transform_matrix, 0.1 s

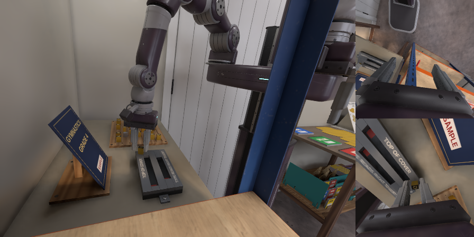R 461 -131 906, -1 0 -100, 76 -65 0, 28. L 269 209 1111, 0 0 -100, 0 100 0, 94. Base. Camera 672 307 1166, -60 -74 -30, -79 60 11
right matrix: 0.651 0.759 -0.005 0.461 0.759 -0.651 -0.005 -0.131 -0.007 -0.001 -1.000 0.906; gripper: 0.028
left matrix: -1.000 0.000 0.003 0.269 0.000 1.000 0.001 0.209 -0.003 0.001 -1.000 1.111; gripper: 0.094
base: 0.000 0.000 0.000

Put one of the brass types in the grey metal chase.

right matrix: 0.651 0.759 -0.003 0.461 0.759 -0.651 -0.004 -0.131 -0.005 0.000 -1.000 0.901
left matrix: -1.000 0.000 0.003 0.269 0.000 1.000 0.000 0.208 -0.003 0.000 -1.000 1.111
